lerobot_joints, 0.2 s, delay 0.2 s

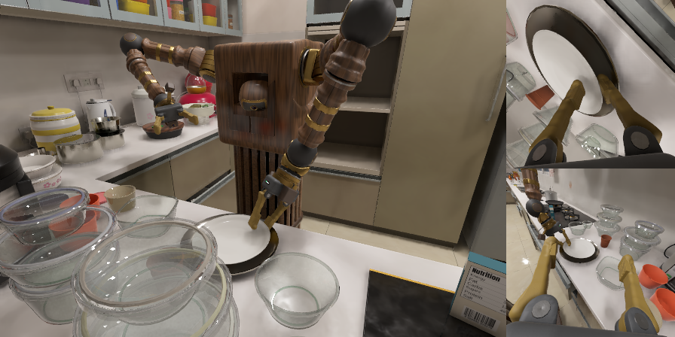R joints 126 57 17 143 104 -36 -21, 367 -112 243, 50 85 -15, 85 -52 -13, 100. L joints 115 29 10 127 -12 35 44, 415 216 34, 49 -28 -83, -71 42 -56, 22. Torso joints 431. Camera 900 533 421, -76 -53 -38, -56 83 -2
{"right_j1.pos": 126.4, "right_j2.pos": 57.5, "right_j3.pos": 16.9, "right_j4.pos": 142.6, "right_j5.pos": 104.4, "right_j6.pos": -36.3, "right_j7.pos": -21.4, "right_grip.pos": 100, "left_j1.pos": 115.4, "left_j2.pos": 28.9, "left_j3.pos": 10.4, "left_j4.pos": 126.8, "left_j5.pos": -12.1, "left_j6.pos": 34.6, "left_j7.pos": 44.4, "left_grip.pos": 22, "t1.pos": 431.1}

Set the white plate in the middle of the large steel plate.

{"right_j1.pos": 126.4, "right_j2.pos": 57.5, "right_j3.pos": 16.9, "right_j4.pos": 142.6, "right_j5.pos": 104.4, "right_j6.pos": -36.3, "right_j7.pos": -21.4, "right_grip.pos": 100, "left_j1.pos": 119.3, "left_j2.pos": 21.6, "left_j3.pos": 7.9, "left_j4.pos": 126.1, "left_j5.pos": -4.1, "left_j6.pos": 27.0, "left_j7.pos": 45.7, "left_grip.pos": 22, "t1.pos": 431.1}
